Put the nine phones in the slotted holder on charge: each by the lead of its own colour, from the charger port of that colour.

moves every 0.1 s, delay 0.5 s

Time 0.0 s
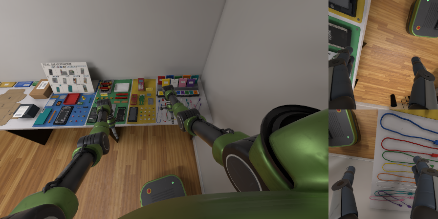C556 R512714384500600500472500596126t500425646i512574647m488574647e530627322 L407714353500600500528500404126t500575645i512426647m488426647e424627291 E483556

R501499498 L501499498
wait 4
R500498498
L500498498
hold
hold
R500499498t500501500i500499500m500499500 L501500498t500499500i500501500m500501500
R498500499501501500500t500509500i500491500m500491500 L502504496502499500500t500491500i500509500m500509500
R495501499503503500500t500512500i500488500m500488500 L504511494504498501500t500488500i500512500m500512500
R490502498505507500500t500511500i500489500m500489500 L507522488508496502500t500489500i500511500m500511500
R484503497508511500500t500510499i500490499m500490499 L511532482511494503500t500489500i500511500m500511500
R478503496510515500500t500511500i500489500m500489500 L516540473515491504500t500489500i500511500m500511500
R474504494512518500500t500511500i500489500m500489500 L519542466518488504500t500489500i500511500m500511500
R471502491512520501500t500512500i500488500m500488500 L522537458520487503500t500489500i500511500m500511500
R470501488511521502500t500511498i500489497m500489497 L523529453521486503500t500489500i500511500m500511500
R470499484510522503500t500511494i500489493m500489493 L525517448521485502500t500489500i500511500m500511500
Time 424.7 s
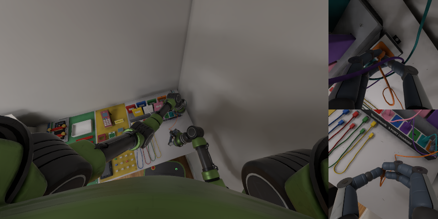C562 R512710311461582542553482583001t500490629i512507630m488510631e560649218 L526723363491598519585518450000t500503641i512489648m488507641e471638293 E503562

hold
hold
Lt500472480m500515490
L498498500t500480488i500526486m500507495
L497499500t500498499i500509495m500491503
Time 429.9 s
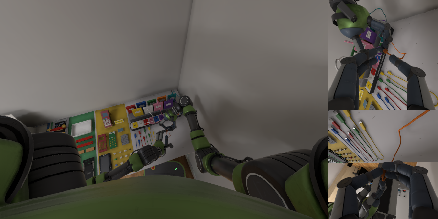C562 R504700320475579444596527496001t500491629i512507630m488510632e551650266 L501691307525551583542571444025t500522646i512479647m488479647e406641226 E503562

hold
hold
Rt500502499m500494496
R501500499 L501500498
hold
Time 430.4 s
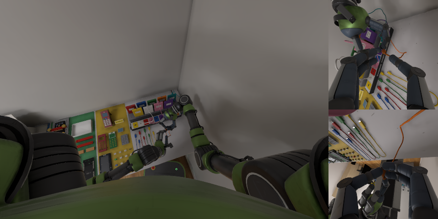C562 R503700320475577441596526493001t500491629i512507630m488510632e550650268 L501691307525551582542571444026t500522646i512479647m488479647e406641226 E503562

L502500499
hold
L501500499
hold
hold
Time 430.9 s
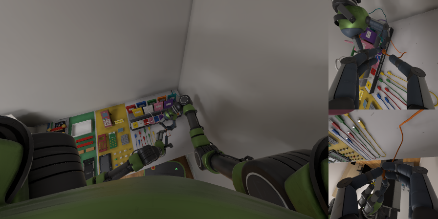C562 R504700320475577441596526493001t500490629i512507630m488510631e551650268 L501691307525551582542571444026t500522646i512479647m488479647e406641227 E503562

hold
Rm500496498 L504500498505494498500
L509501497511488496500
L513503498515484494500
L514506500517482493500
L511510503518481492500
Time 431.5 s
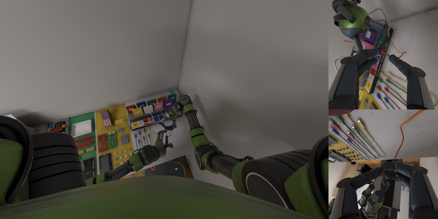C562 R504700320475577441596526493001t500490630i512507630m488510631e551650268 L501691307525551583542571444026t500522646i512479647m488479647e406641227 E503562

L507513506518482492500
L503513509513487494500
L499511511508492496500
L495510511t500501500
L493509511
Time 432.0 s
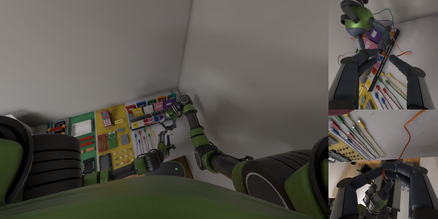C562 R504700320475577441596526493001t500490630i512507630m488510631e551650268 L504693307513537592553576462026t500522646i512479647m488479647e407644240 E503562

L493508510
Rt500503499m500499500 L495506508
L497504505
Rt500502499i500499500m500499500
Rm500499500
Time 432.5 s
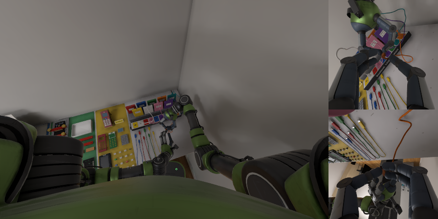C562 R503700320475577441596526493000t500490629i512506629m488509630e550650268 L504697311501523597562576482026t500522645i512479647m488479647e411646242 E503562

Lt500496500i500504500m500505500
Rt500501500i500499500m500499500 Lt500495500i500505500
Lt500495500i500505500m500505500
Lt500495500i500505500m500506500
Rt500501500i500499500m500499500 Lt500495500i500505500m500505500
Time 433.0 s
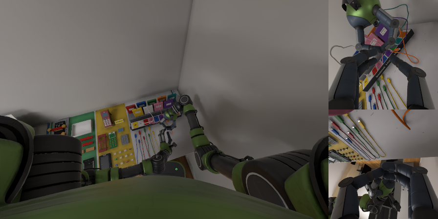C562 R504700320475577441596526493000t500494628i512506629m488506629e551650268 L502699314501523597563576482026t500523646i512479647m488479647e412646241 E503562

Lt500495500i500505500m500506500
Lt500495500i500505500m500506500
Rt500502500i500499500m500499500 Lt500495500i500505500m500506500
Lt500495500i500505500m500506500
Rt500502499 Lt500495500i500506500m500505500
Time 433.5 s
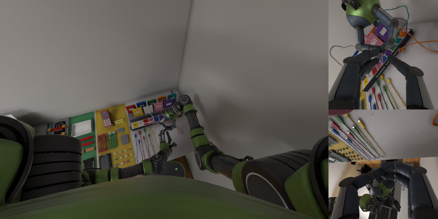C562 R504700320475577441596526493000t500494628i512505629m488505629e551650268 L502699314501523597562576482014t500517646i512485647m488485647e412646241 E503562

Rt500501500 Lt500499499i500502499m500502499
Lt500496498i500504498m500503498
Lt500495498i500506498m500505498
Li500506498
Lm500503499
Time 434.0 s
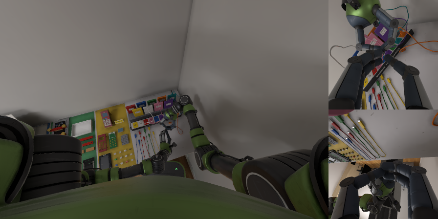C562 R504700320475577441596526493000t500495628i512505630m488505630e551650268 L502699314501523597563576482000t500509646i512491647m488493647e412646241 E503562

Rt500501499i500498500m500497499 L499498497t500503500i500499499m500497500
Ri500498499m500497498 L498496494t500511501i500491500m500488501
R502498501t500498500i500501500m500500499 L495493489t500516501i500486500m500483500
R506497504t500493500i500506500m500506500 L492490485499501501500t500514501
R511495508501500500500t500490501i500509501m500509501 L489487484496503502500m500491500
R514496511503500499500i500508501m500508501 L487485486493506503500
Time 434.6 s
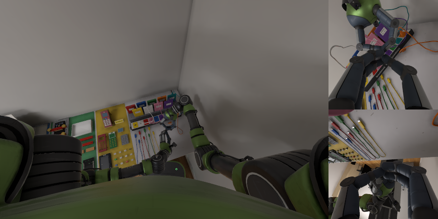C562 R504700320475577441596526493000t500495629i512505630m488506631e551650268 L502699314501523597563576482000t500505644i512493647m488496646e412646241 E503562

R516499513507500497500 L485483489489509505500
R516504513512499495500i500503500 L484482491487512506500
R516510511517499493500t500499500 L483481492485514506500
R515514510520499492500 L484480492484514506500
R515517510522499491500 L485480493484514506500
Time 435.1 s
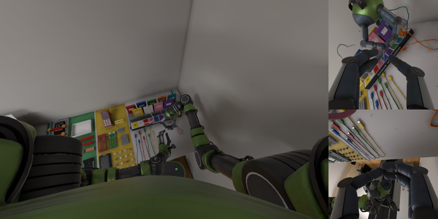C562 R505699322475577441596526493006t500488629i512510630m488511630e551649269 L499696310502525597561576479024t500521645i512480647m488480646e406644241 E503562

R514518509523499490500 L487482493486514506500
R514518510524499490500 L491485495489512504500
R514519510524499490500 L494489496492509503500
R514518510524499491500
R513517509522499491500
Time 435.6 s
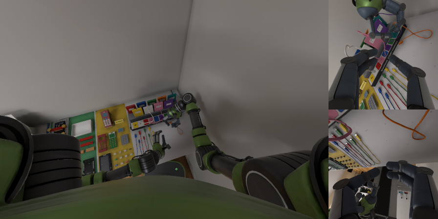C562 R512702327481588456598520497013t500485630i512515631m488514631e552650265 L493690307514543589550575456025t500522645i512479647m488480646e400638227 E503562

R511514507518499493500 L500499499499501500500
R508510505514499494500
hold
R503502501
L500499499
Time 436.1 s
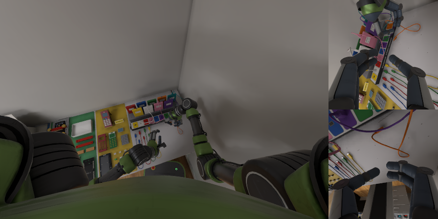C562 R517710332494599485600507503013t500484630i512515631m488514631e553652255 L490685305522555580540570441025t500522645i512479647m488480646e404636217 E503562

hold
hold
hold
R500500499500498500500t500495500i500505500m500505500
R499501500500495500500t500488500i500511500m500512500
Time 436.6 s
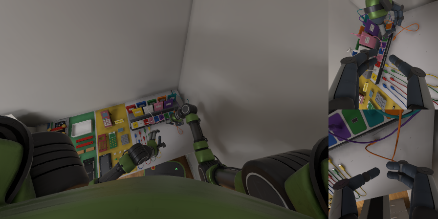C562 R520713334500600500600500504013t500484630i512515631m488514631e554653251 L490685305523556580540570440025t500522645i512479647m488480646e404636216 E503562

R498502501500491500500t500489500i500511500
R498503503500486500500
R497504504500482500500
R497505504500480500500
R497505504500478500500
R497505504500478500500
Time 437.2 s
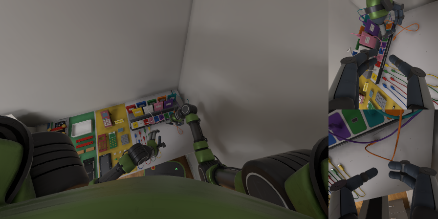C562 R520714334500600500600500508030t500476630i512522631m488523631e554652251 L490685305523556580540570440025t500522645i512479647m488480646e404636216 E503562

R497504504500479501500
R497504504500480501500
R498503503500484500500
R499503502500488500500
R500506501
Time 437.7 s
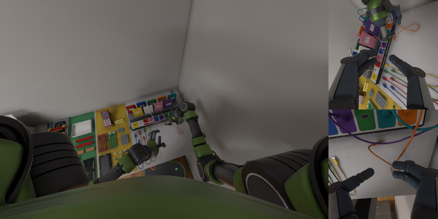C562 R519716336500600500594500534036t500473630i512526631m488526631e552652258 L490685305523556580540570440025t500522645i512479647m488480646e404636216 E503562

R500510500
R500515500
R500520499500499500500
R500523499
R500524498
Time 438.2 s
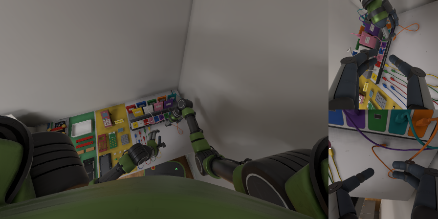C562 R518718337500600500585500552036t500473630i512526631m488526631e551651263 L490685305523556580540570440025t500522645i512479647m488480646e404636216 E503562

R501521499
R501518499
R501511499
hold
R500502499
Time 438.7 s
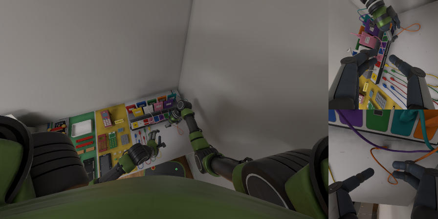C562 R517725338500600500584500554036t500473630i512526631m488526631e550650265 L490685305523556580540570440025t500522645i512479647m488480646e404636216 E503562

Rt500504500i500495500m500495500
Rt500505500
Rt500505500i500495500m500495500
Rt500505500i500495500m500494500
Rt500505500i500495500m500494500
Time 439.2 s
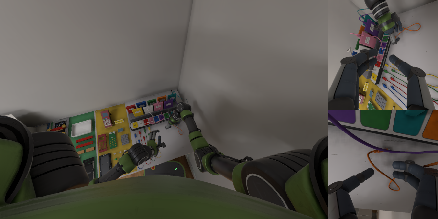C562 R518730338500600500584500554036t500473630i512526631m488526631e550650266 L490685305523556580540570440025t500522645i512479647m488480646e404636216 E503562

Rt500505500i500495500
Rt500505500i500495500m500494500
Rt500505500i500495500m500494500
Rt500505500i500495500m500494500
Rt500505500i500495500m500494500
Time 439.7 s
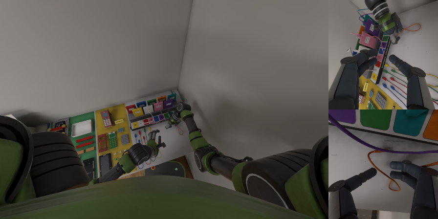C562 R517730338500600500584500554022t500480630i512519631m488519631e550650266 L490685305523556580540570440025t500522645i512479647m488480646e404636216 E503562

Rt500505500i500495500m500494500
Rt500505500i500495500m500494500
Rt500505500i500495500m500494500
Rt500505500i500495500m500494499
Rt500505500i500495500m500494499
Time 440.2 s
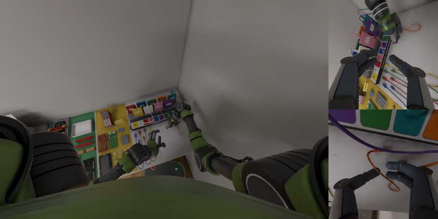C562 R517730338500600500584500554008t500487630i512512631m488511631e550650266 L490685305523556580540570440025t500522645i512479647m488480646e404636216 E503562

Rt500505500i500494500
Rt500505499i500494499
Rt500503498i500498498m500497498
Rt500505496i500497497m500495497
R499499496500498500500
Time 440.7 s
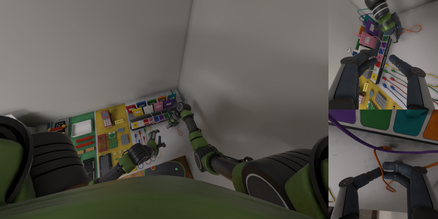C562 R517730338500600500584500554000t500494630i512506631m488503631e550650266 L490685305523556580540570440025t500522645i512479647m488480646e404636216 E503562

R498498492500496500500
R495497485500492500500
R493496479500489500500
R491495474500485500500
R491493472500482500500
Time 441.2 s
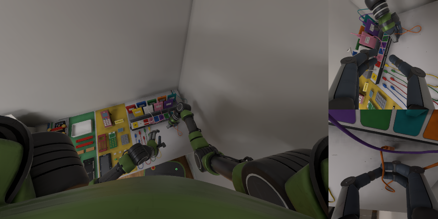C562 R517730337500600500584500554000t500495630i512503631m488502631e550650266 L490685305523556580540570440025t500522645i512479647m488480646e404636216 E503562

R490490473500480500500
R490487473500478500500
R491486475500477500500
R492485476500477500500
R493488480499481500500
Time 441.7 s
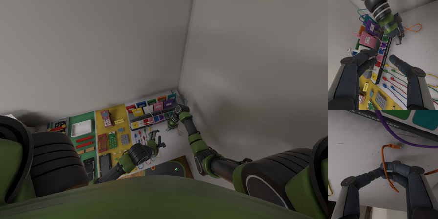C562 R515728330500600500575500566000t500496629i512503630m488502631e550651261 L490685305523556580540570440025t500522645i512479647m488480646e404636216 E503562

R495490485499486500500
R497494491
R499497495500496500500
R500499497500498500500
R500499499
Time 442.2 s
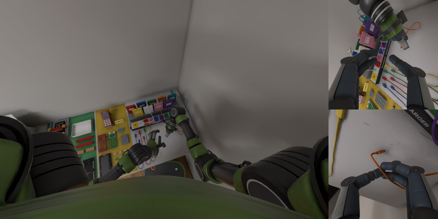C562 R511723321500600500553500585000t500496629i512503630m488502631e550652256 L490685305523556580540570440025t500522645i512479647m488480646e404636216 E503562

R500499499
hold
hold
hold
R501503497500495500500
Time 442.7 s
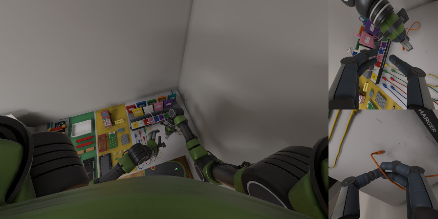C562 R510722319500600500547500589000t500496629i512503630m488502631e550652256 L490685305523556580540570440025t500522645i512479647m488480646e404636216 E503562

R502507494500489500500
R503512490501482500500
R504515488501479500500
R504518487501478500500
R505519487500480500500
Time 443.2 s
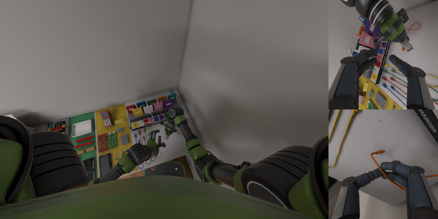C562 R510722319500600500546500589000t500496629i512503630m488502631e550652256 L490685305523556580540570440025t500522645i512479647m488480646e404636216 E503562

R505518487499482500500
R505516489499485500500t500504498i500497499
R503511492499490500500t500496500i500505501m500504500
R502506496500494500500t500481502i500519502m500518501
Rt500477501i500527501m500524501
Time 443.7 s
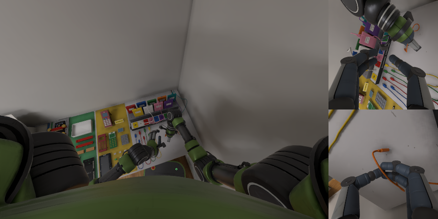C562 R511728315500600501522499598000t500496629i512503630m488502631e550652255 L490685305523556580540570440025t500522645i512479647m488480646e404636216 E503562

Rt500475501i500524501m500526501
Ri500516500m500518500
hold
hold
R500499499
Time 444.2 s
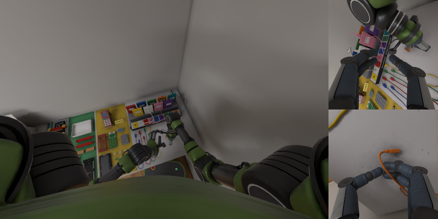C562 R512732312500600500508500600017t500482631i512517632m488515632e550652255 L490685305523556580540570440025t500522645i512479647m488480646e404636216 E503562

R500496499501501501500m500501500
R500491498503501501500
R501483498506503503500
R501475498509504504500
R501470498511506505500
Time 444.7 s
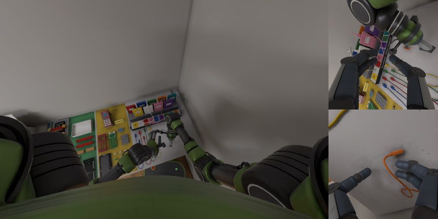C562 R512732312500600500508500600049t500466631i512533632m488532632e550652255 L490685305523556580540570440025t500522645i512479647m488480646e404636216 E503562

R501469498510507505500t500504498i500496498m500496498
R499474500506511504500t500512498i500489498m500488498
R498481503501514502500t500511499i500489499
R496488505496517500500t500512500i500488500m500488500
R495494506492518499500t500503500i500498500m500498500
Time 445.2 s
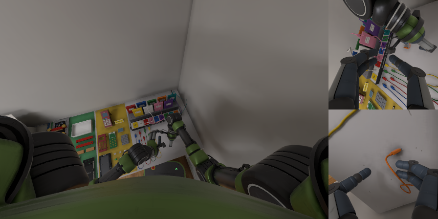C562 R512726312497600508512492599049t500466631i512533632m488533632e553653249 L490685305523556580540570440025t500522645i512479647m488480646e404636216 E503562

R494497507489519497500t500503499i500498499m500498500
R494498507488519497500t500503500i500496500m500497500
R494499507491521498500t500505500i500495500m500495500
R494499506495522499500i500495500m500495500
R495499506498524500500t500501500i500499500m500499500
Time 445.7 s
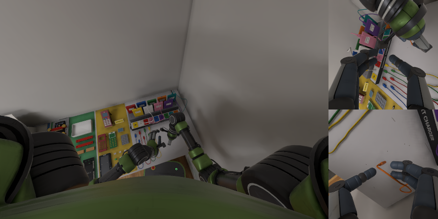C562 R511719314496599510530491595024t500479630i512520631m488520631e554653246 L490685305523555580540570440025t500522645i512479647m488480646e404636216 E503562

R495499506499525500500t500503498i500497499m500497499
R495499505500525500500t500504498m500497499
R495499505500525500500
R495499505500525500500i500498499
R494499506500525500500t500502500
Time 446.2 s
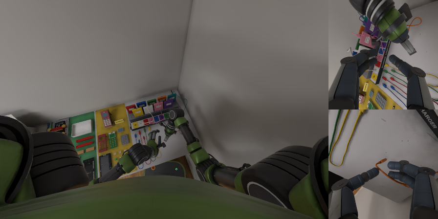C562 R509718316500600500555500584016t500483629i512516631m488516631e552652252 L490685305523556580540570440025t500522645i512479647m488480646e404636216 E503562

R495499506501525500500t500501500m500499500
R495499505501523500500
R496499504501519501500t500499501i500500501
R497500503500515501500
hold
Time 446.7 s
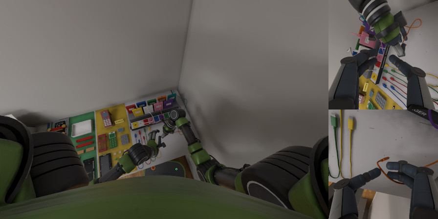C562 R507718319500600499580500561010t500487628i512514629m488514630e553653250 L490685305523556580540570440025t500522645i512479647m488480646e404636216 E503562

hold
hold
R500499499
hold
hold
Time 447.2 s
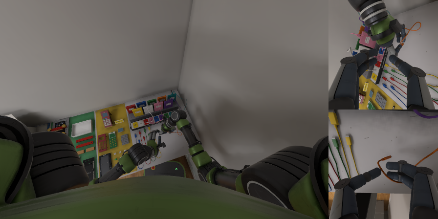C562 R505718321500600500592500539009t500487629i512514630m488513630e553653248 L490685305523556580540570440025t500522645i512479647m488480646e404636216 E503562

hold
hold
R501501499
R500505499
R500510498
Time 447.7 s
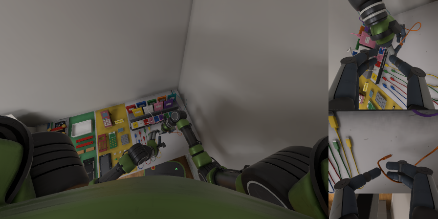C562 R505718320500600500593500538009t500487629i512514630m488513630e554653248 L490685305523556580540570440025t500522645i512479647m488480646e404636216 E503562

R499515498
R499518498
R498518498
R498517498t500499501m500501501
R499512498t500492506i500506506m500507506
Rt500482512i500516511m500516511
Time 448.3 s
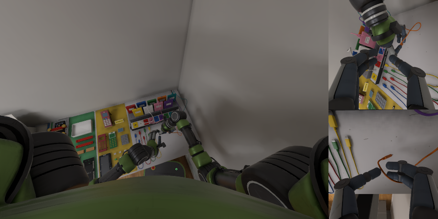C562 R505720320500600499593500538009t500487629i512514630m488513630e553653248 L490685305523556580540570440025t500522645i512479647m488480646e404636216 E503562

Rt500473515i500529515m500529515
Rt500474511i500523510m500523510
Rt500482506i500518506m500518506
hold
hold
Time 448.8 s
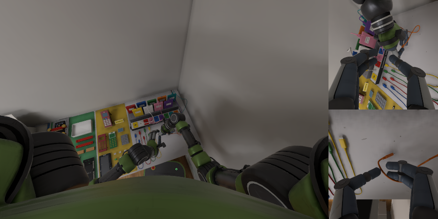C562 R504726320500600499592500538016t500483632i512516633m488516633e553653249 L490685305523556580540570440025t500522645i512479647m488480646e404636216 E503562

hold
Rt500499500
hold
hold
hold
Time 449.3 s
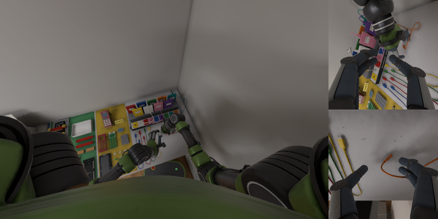C562 R504726320500600500592500538073t500454646i512544647m488544647e553653249 L490685305523556580540570440025t500522645i512479647m488480646e404636216 E503562

hold
hold
hold
hold
hold
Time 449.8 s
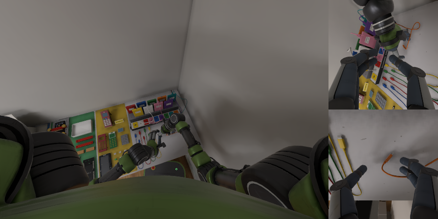C562 R504726320500600500592500538074t500454646i512545647m488545647e553653249 L490685305523556580540570440025t500522645i512479647m488480646e404636216 E503562

R500494499
R500489499
R501484499
R501484500t500504497i500496496m500496496
R501487502500503500500t500512486i500488486m500488486
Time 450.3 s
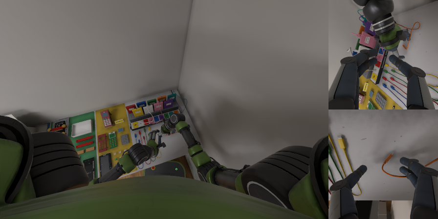C562 R504726320500600500592500538074t500454646i512545647m488545647e553653249 L490685305523556580540570440025t500522645i512479647m488480646e404636216 E503562

R502492504500506500500t500513484i500488484m500487484
R503495509500512500500t500511487i500489488m500489488
R504497513500517500500t500511494i500490495m500490495
R505497517500521500500t500511498i500490498m500490498
R505497517500522500500t500513499i500487499m500487499
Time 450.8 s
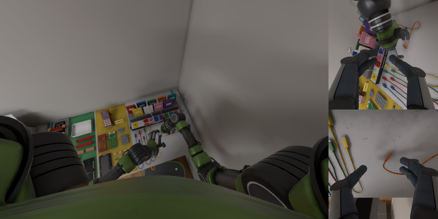C562 R504722320500600500593500538070t500456644i512542645m488543645e553653248 L490685305523556580540570440025t500522645i512479647m488480646e404636216 E503562

R505497515501519500500i500491500m500491500
R504498511501515500500t500502499i500498499m500498499
Rt500502500i500498500m500498500
R501499503
Rt500504499i500497499m500497499
